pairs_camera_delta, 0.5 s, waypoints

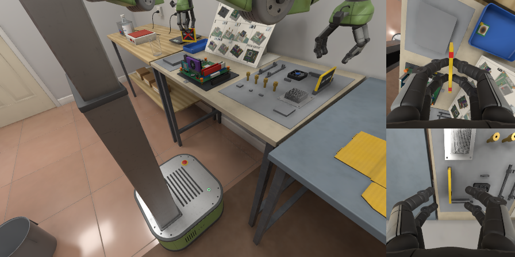R 468 -244 574, 13 73 67, -58 -49 65, 59, tips 19 -39 147, 18 36 146, -18 37 146, -18 -36 146. L -31 -548 963, 12 75 66, 59 -59 55, 0, tips 18 8 146, 18 -8 146, -18 -8 146, -18 8 146. Base. Camera 1193, -13 -74 -66

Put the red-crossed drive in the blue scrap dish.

R: position x=+2 y=+7 z=+7 grip=-18 thumb thumb_x=+0 thumb_y=+10 thumb_z=+0 index index_x=+0 index_y=-9 index_z=+0 middle middle_x=+0 middle_y=-9 middle_z=+0 ring ring_x=+0 ring_y=+9 ring_z=+0 | L: position x=-16 y=-68 z=+89 rotation rx=+4.5 ry=+14.9 rz=+11.2 grip=+1 thumb thumb_x=+0 thumb_y=-26 thumb_z=-16 index index_x=+0 index_y=+35 index_z=-24 middle middle_x=+0 middle_y=+36 middle_z=-25 ring ring_x=+0 ring_y=-35 ring_z=-24 | base forward=+0 left=+0 turn_left=+0.0
